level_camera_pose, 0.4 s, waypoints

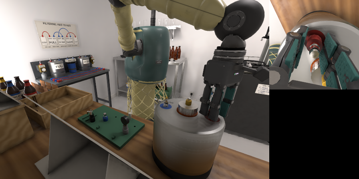R 235 197 314, 0 100 -1, -91 0 -42, 32. Camera 1219, 0 38 93, 100 1 0
R559549328500600499409500458032

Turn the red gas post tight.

R559549328501600499476500403032
